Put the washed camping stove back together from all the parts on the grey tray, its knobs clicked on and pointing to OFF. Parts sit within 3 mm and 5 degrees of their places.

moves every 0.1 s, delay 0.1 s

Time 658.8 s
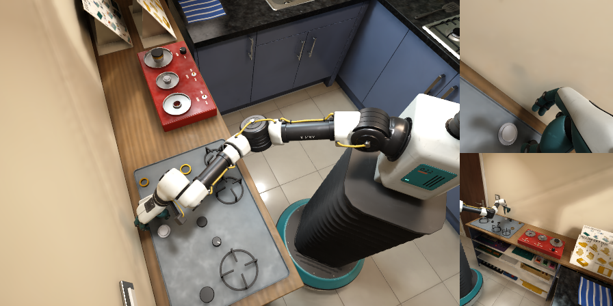C562 R433736311500600500410500456056t515511625i524582625m507582625r490540566l479539560e520691371

R504530495500490501500
R503522497500494501500
R503514499500497500500
R502505500
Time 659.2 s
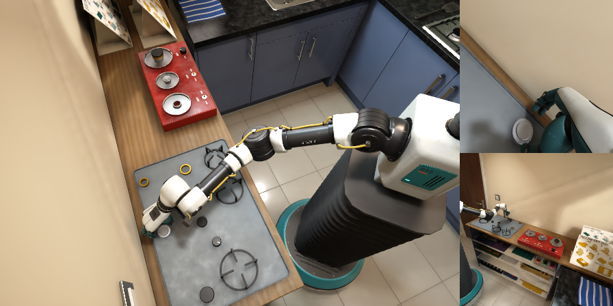C562 R434750309500600500418500443056t515511625i524582625m507582625r490540566l479539560e522698367

hold
hold
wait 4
R501497501
hold
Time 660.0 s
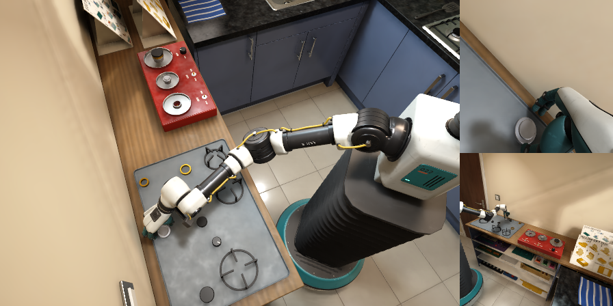C562 R434751309500600500418500443056t515511625i524582625m507582625r490540566l479539560e523699366

hold
hold
R503505500
R503512499
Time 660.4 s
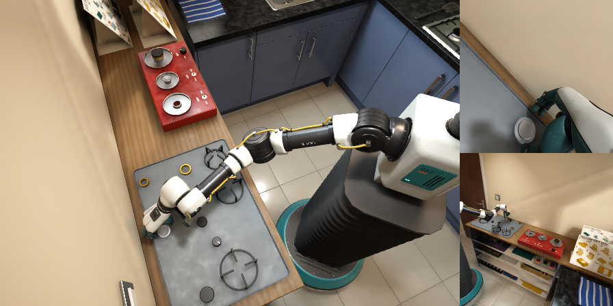C562 R434751309500600500418500443056t515511625i524582625m507582625r490540566l479539560e523699366

R503514499
R502511500
R502508501
R502506500
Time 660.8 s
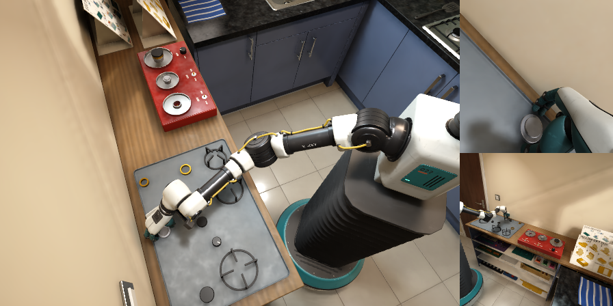C562 R434758309500600500418500443056t515511625i524582625m507582625r490540566l479539560e524702363

hold
hold
hold
R502498501t500505500i500495500m500495500
hold
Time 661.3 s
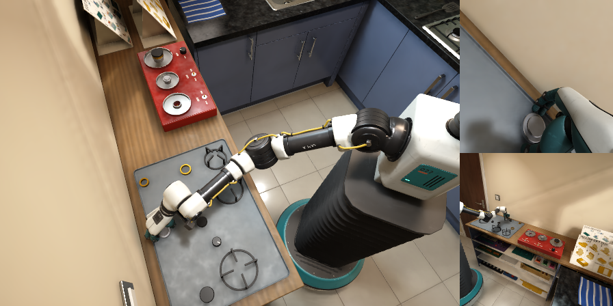C562 R434759309500600500418500443055t515512625i524582625m507582625r490540566l479539560e524703362

Rt500505500i500495500m500495500
Rt500504500i500495500m500495500
Rt500504500i500495500m500495500
Rt500499500i500499500m500498500
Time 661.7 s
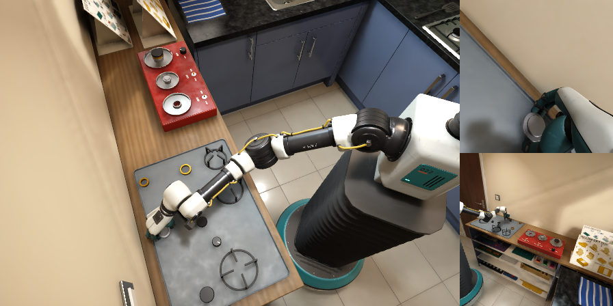C562 R434759309500600500418500443044t515516625i524576626m507576625r490540566l479539560e524703363

Rt500507499i500498499m499498499r500500499l500500499
Rt501514498i499495499m499496499r500500497l500500497
Rt501519497i499492499m500493498l501500497
Rr500500497
Rt501518496i499490498m500490497r500500497l501501498
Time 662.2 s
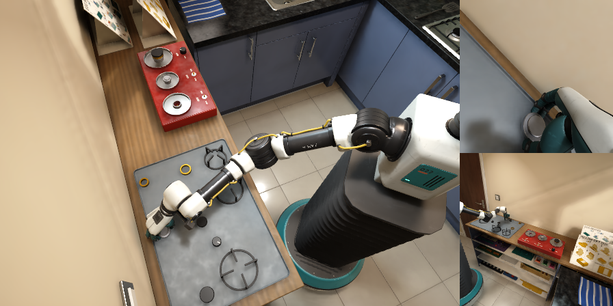C562 R434759309500600500418500443042t515518624i524575625m506575625r490540564l479539557e524703363

Rl501500498
Rr500500497l500500498
Rm500491498r500500497l500500498
hold
R502492500r500501497l500501498
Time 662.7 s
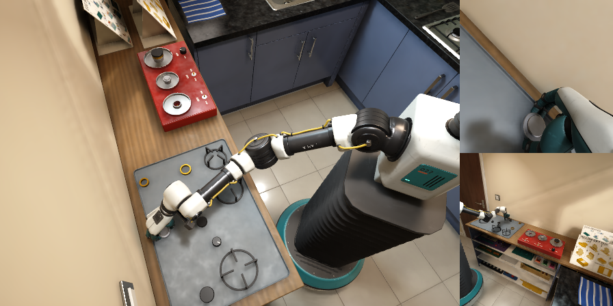C562 R434759309500600500418500443041t515518624i524574625m506574625r490540560l479540554e524703363

R501484500
R499472500500499501500
R497462500500498500500r499501499l500501499
R494457501500497500500
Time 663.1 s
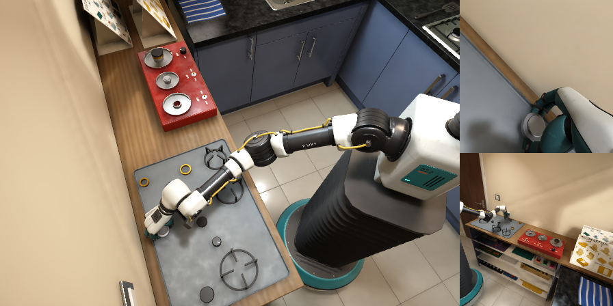C562 R434754309500600500418500442041t515518624i524574625m506574625r490541557l479541552e523700365

R492459500500497500500
R493464500500497500500r500502499l500500499
R494471500500497500500
R497480500
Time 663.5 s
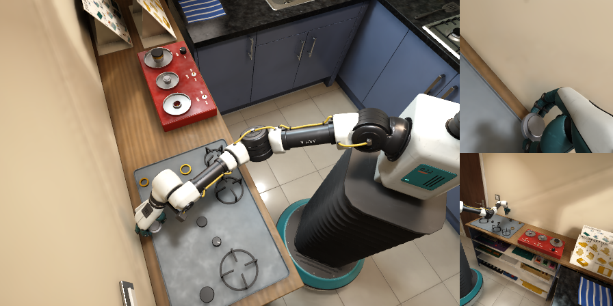C562 R430738309500600500421500439041t515518624i524574625m506574625r490542556l478542551e519693364

R500490500500499500500
hold
hold
hold
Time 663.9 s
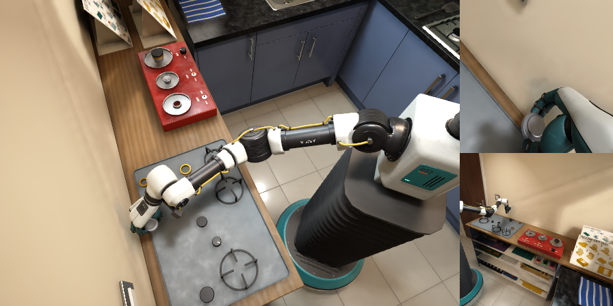C562 R429733309500600500422500437041t515518624i524574625m506574625r490543556l478542551e518691362

hold
hold
R503498500
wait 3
B499499497
B495496487
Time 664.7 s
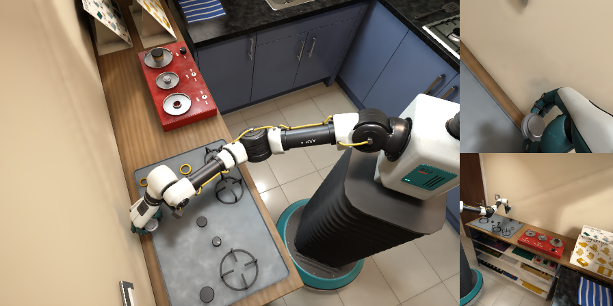C562 R429733309500600500422500437041t515518624i524574625m506574625r490543556l478542551e518691363

R502498501 B488491474
B482486460
B477482449
B473479440
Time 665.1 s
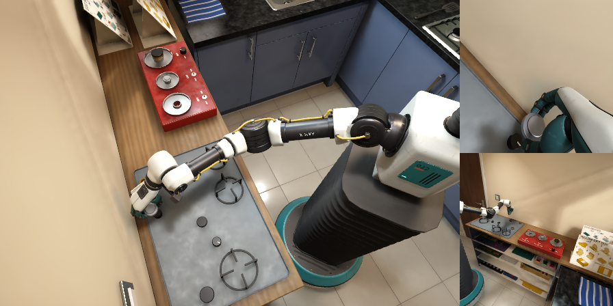C562 R426733327500600500418500443041t515518624i524574625m506574625r490543556l478542551e519691376

B469477434
B468477430
B469478431
B470478434
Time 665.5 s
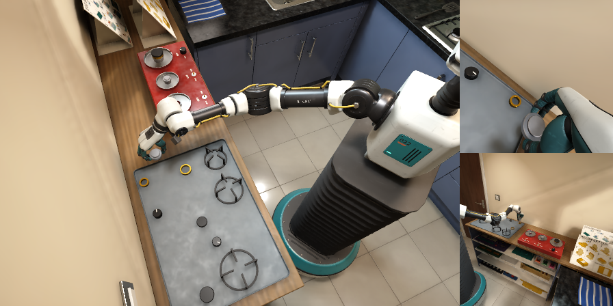C562 R424733385500600500409500460041t515518624i524574625m506574625r490543556l478542551e525691414

B472480440
B477483449
B482486459
B488490472
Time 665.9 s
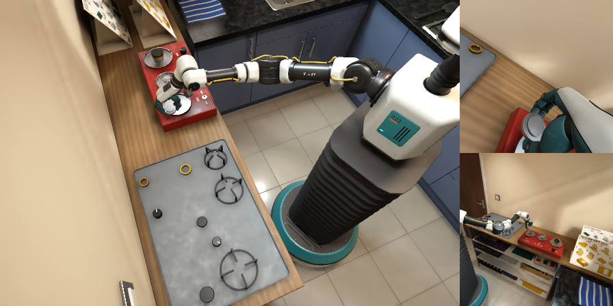C562 R434733436500600499403500477041t515518624i524574625m506574625r490543556l478542551e538691447

B494496487
hold
hold
hold
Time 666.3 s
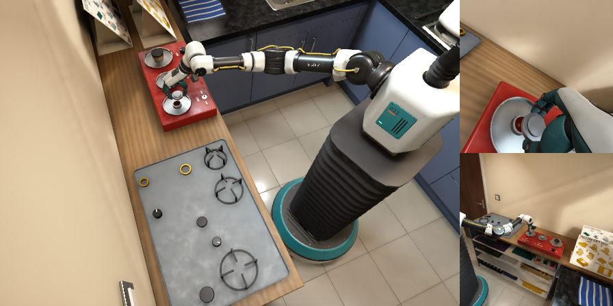C562 R438733451500600499402500482041t515518624i524574625m506574625r490543556l478542551e543692456

hold
hold
hold
hold
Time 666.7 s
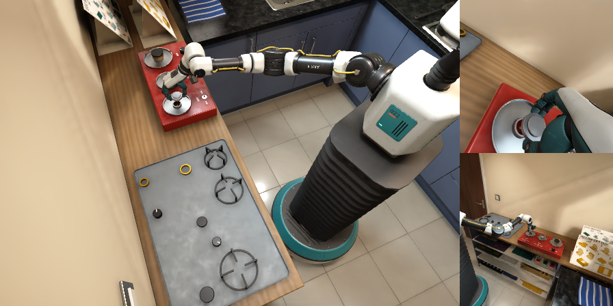C562 R438733450500600500402500482041t515518624i524574625m506574625r490543556l478542551e542691455

hold
R499500496500499500500
R497504494500498500500
R498506494500498500500
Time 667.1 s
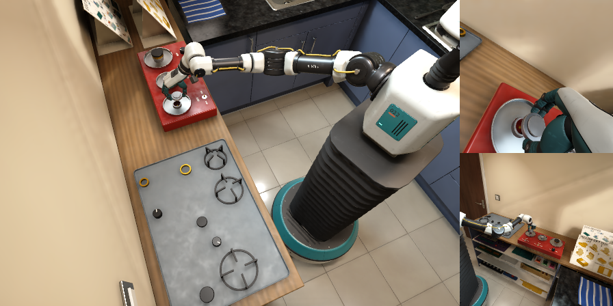C562 R437733450500600500402500481041t515518624i524574625m506574625r490543556l478542551e542692454

R500505497
R501502499
hold
hold
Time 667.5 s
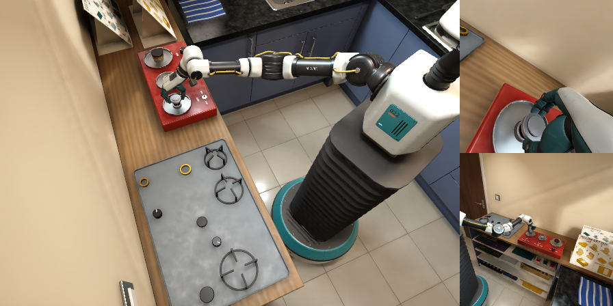C562 R436736449500600500402500479041t515518624i524574625m506574625r490543556l478542551e540693451

R503497499
hold
hold
R502502501
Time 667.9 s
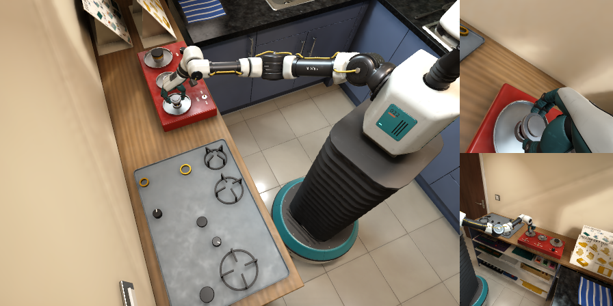C562 R436736448500600500402500479041t515518624i524574625m506574625r490543556l478542551e540693451

R501505501
R501506500
R502504500
R503503499
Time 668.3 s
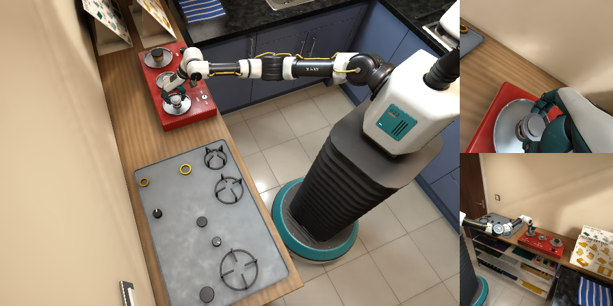C562 R436739449500600500402500479041t515518624i524574625m506574625r490543556l478542551e540694450

R503503499
R502503499
R502503500
R502503499
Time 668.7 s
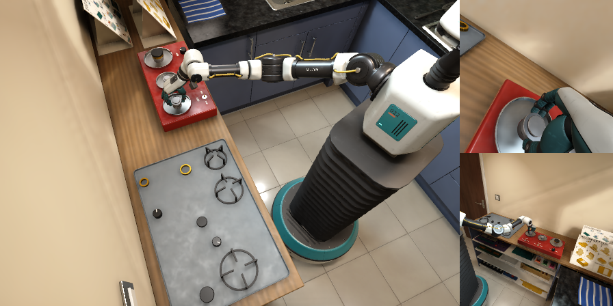C562 R436741449500600500402500479041t515518624i524574625m506574625r490543556l478542551e540695449

R503502499
R503500499t500518497
hold
R502498500
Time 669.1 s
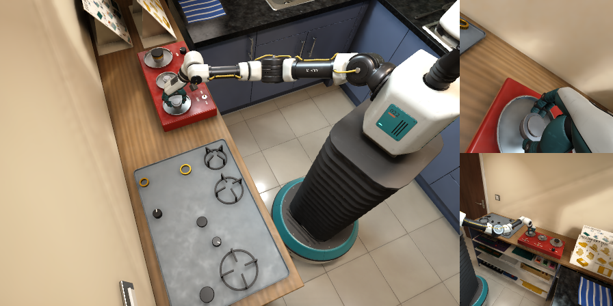C562 R436743449500600500402500479041t515518624i524574625m506574625r490543556l478542551e540695449

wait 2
Rt501514497i499493499m500493498
Rt500505500i500498500m500498500
Rt500499500i500501500m500501500
Rt500497500i500503500m500503500
Rt500495500i500505500m500505500
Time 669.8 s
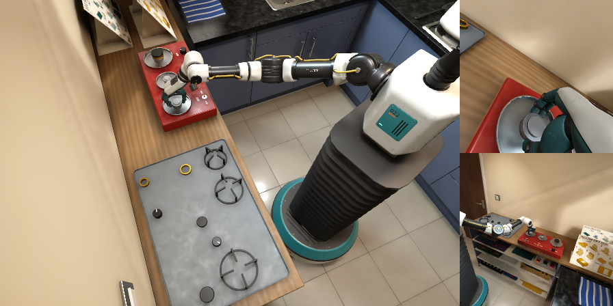C562 R436743449500600500402500479043t515517625i524575625m506575625r490543556l478542551e540695448

Ri500506500m500505500r500498504l501499504
Ri500503500r500499503l500499503
Rt501500500r500498507l501498506
R503496499r500499504l500499503
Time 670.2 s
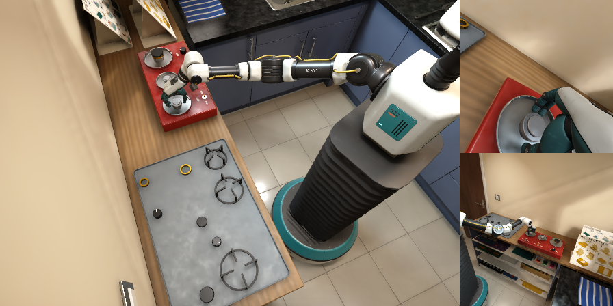C562 R436743449500600500402500480054t514512625i524581625m506581625r490542559l478541553e540695448

R503486498r500500504l500500503
R503476495t500499500i500502500m500501500r500500502l500500502
R505474481500499500500r500500502l501499502
R508479464m500501500l501500501
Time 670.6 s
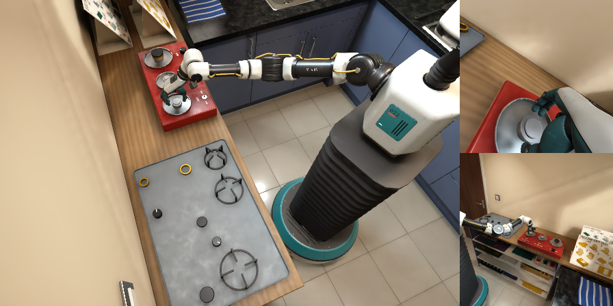C562 R436738448500600500402500479054t515512625i524581625m506581625r490541564l478540558e540694450

R510490452500499500500r500500501l501500501
R511500447500499500500r500499501
R511507445l500500501
R510509446500499500500
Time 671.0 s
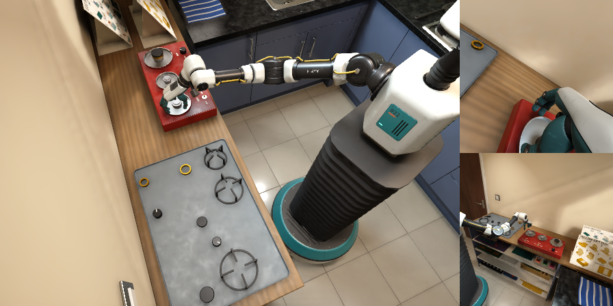C562 R439734430500600500402500478056t515512625i524582625m506582625r490541565l479539559e542699448

R510510446
R510511447500498500500
R510513448
R510514448
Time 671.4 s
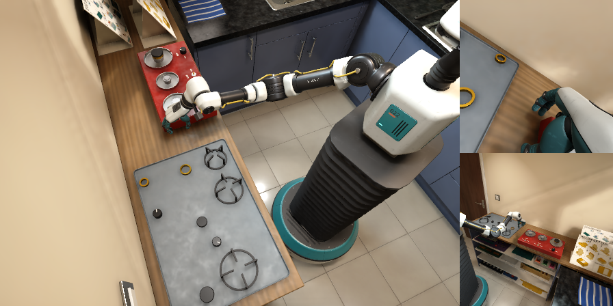C562 R443739408500600500403500476056t515512625i524582625m506582625r490540566l479539560e543709434

R510515448500499500500
R510515450
R510516454500499500500
R508515462
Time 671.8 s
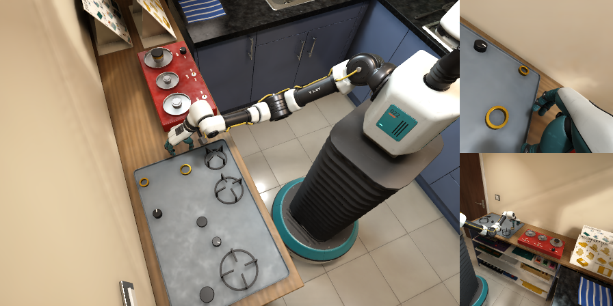C562 R447746386500600500403500475056t515512625i524582625m506582625r490540566l479539560e545716417

R506514475500499500500
R503512487
R502506496
R502501499
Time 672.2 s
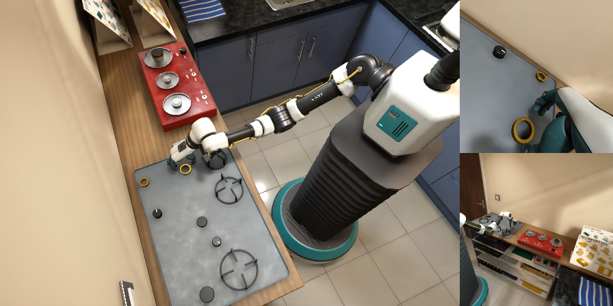C562 R449753374500600500403500474056t515512625i524582625m506582625r490540566l479539560e547718407

hold
hold
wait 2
R501498500
hold
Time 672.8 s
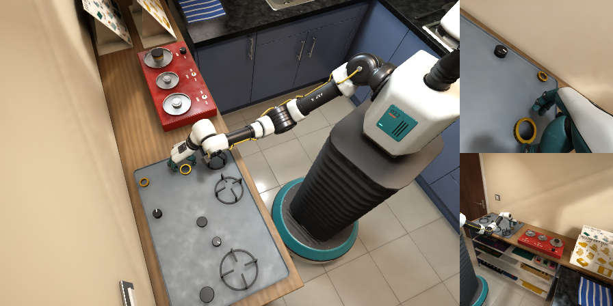C562 R449753374500600500403500474056t515512625i524582625m506582625r490540566l479539560e547719406

hold
R501503501
R501509502
R501513501
R501512500
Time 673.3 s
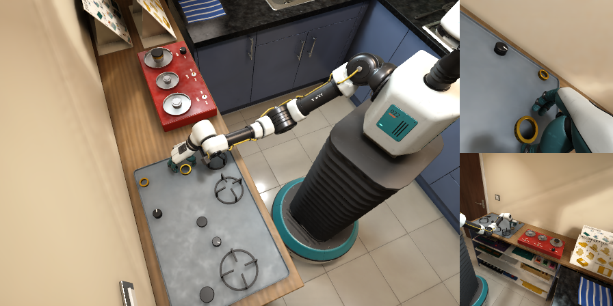C562 R449756375500600500403500474056t515512625i524582625m506582625r490540566l479539560e547719406

R502509500500500501500
R502505500
R502502500
hold
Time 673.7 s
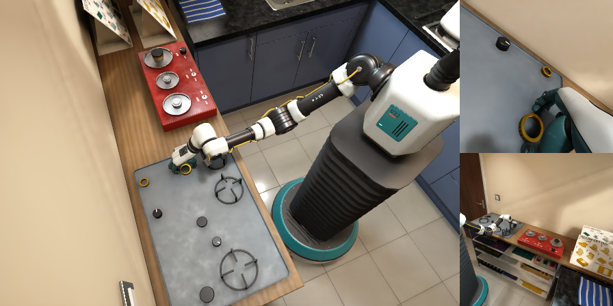C562 R449761374500600500403500474056t515512625i524582625m506582625r490540566l479539560e548720406

hold
Rt500505500i500495500m500495500
hold
Ri500495500m500495500
Rt500504500i500495500m500495500
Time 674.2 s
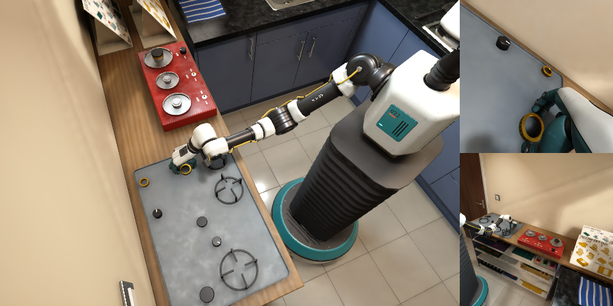C562 R449761375500600500403500474049t515515625i524579625m506578625r490540566l479539560e548720406

Rt500504500i500495500m500495500
Rt500504500i500495500m500495500
Rt500504499i499499500m500499499
Rt501511498i499497499m500496498r500500498l500500498
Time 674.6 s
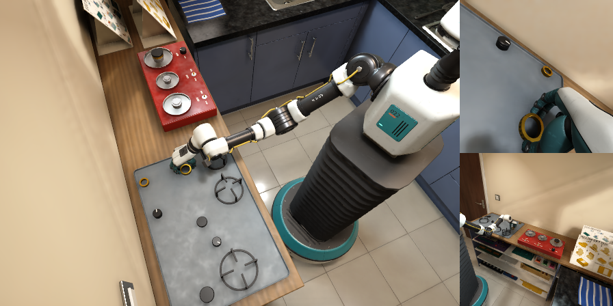C562 R449761374500600500403500474043t515516625i524574626m506574626r490540566l479539560e548720406

Rt501518497i499494499m500494498r500500497l501500497
Rt501517497i499492499m500492498r500500497
Rt501517497i499490499m500491498r500500497l501501497
Rr500500497
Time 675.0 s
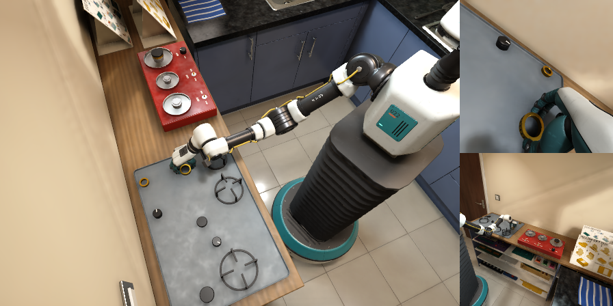C562 R449761375500600500403500474041t515519624i524575625m507574625r490540563l479539557e548720406

Ri499490498r500500497l500500498
Rr500500497l500500498
hold
R501496500t501518496i499491498r500501498l500501498
R501487502
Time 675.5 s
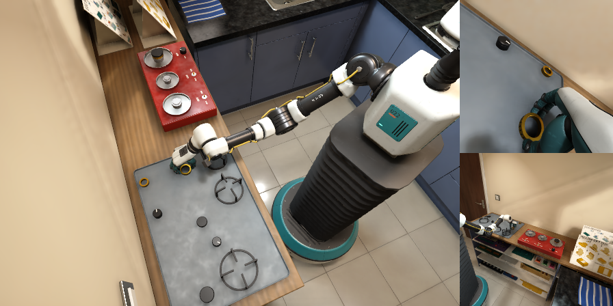C562 R449761375500600500403500474040t515518624i524574625m507573625r490540559l479540553e548720406

R500476506
R498471521r500501499l500501498
R496471537
R494473547500499500500
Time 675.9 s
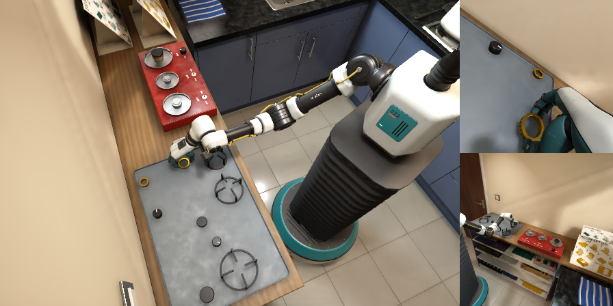C562 R448752380499600500403500474040t515518624i524574625m507574625r490541557l478541551e547718410

R493475548r499501499
R493477548
R494477548500499500500
R494478549
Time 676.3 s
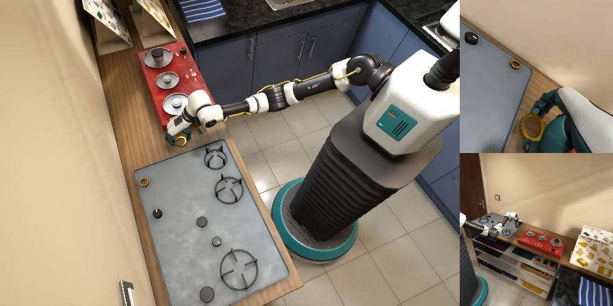C562 R444743401499600500404499473040t515518624i524574625m507574625r490542556l478542551e544713427

R493479550
R493482550
R494483550500499500500
R493484551
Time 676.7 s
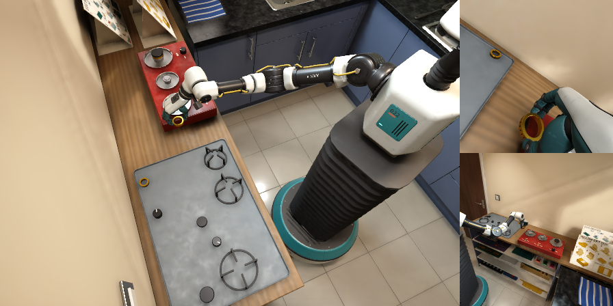C562 R441735422500600500404500472040t515518624i524574625m507574625r490542556l478542551e542703443

R493487550
R494492546
R496496540500499500500
R498502527
